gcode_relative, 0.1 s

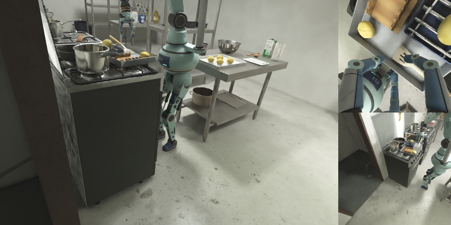R 376 -22 1047, 0 35 -94, 17 -93 -34, 50, tips 0 -33 146, 28 16 146, -28 16 146. Base. Camera 1076 1317 1314, -56 -67 -49, -80 60 10

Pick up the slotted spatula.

G91 G1 X2.9 Y-24.2 Z-0.5 A4.3 B0.9 C-0.3 S50.6
M100 (thumb) 0.0 -1.1 0.5
M100 (index) 2.0 0.5 0.1
M100 (middle) -1.0 0.5 1.1
